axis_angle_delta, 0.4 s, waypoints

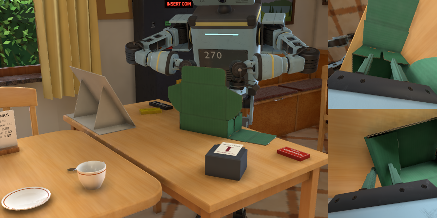R 411 -88 78, 12 8 -99, 24 96 11, 34. L 462 137 90, 1 -2 -100, 97 -24 1, 50. Base. Camera 2043 401 541, -90 -34 -26, -35 94 -1

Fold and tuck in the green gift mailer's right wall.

right position: 0.2 0.0 -0.4; rotation: -0.96 0.17 -0.20 0.4; gripper: 3.4
left position: 0.0 0.3 -1.1; rotation: 0.75 0.60 0.27 0.9; gripper: 5.1
base: 0.0 0.0 0.0
